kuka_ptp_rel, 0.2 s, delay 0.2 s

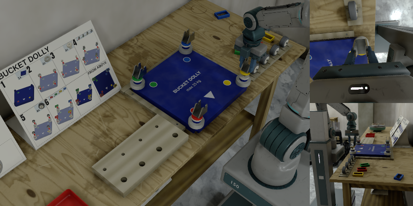R joints 9 -23 -108 120 -29 56 77, -195 -306 117, -3 0 -100, -2 100 1, 32. Torso joints 452. Base. Camera 955 283 1200, -51 -47 -72, -69 73 1

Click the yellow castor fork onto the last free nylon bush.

PTP_REL {A1 -1.47, A2 0.51, A3 -2.13, A4 0.30, A5 0.65, A6 -1.04, A7 -0.74}
GRIP(18.5)
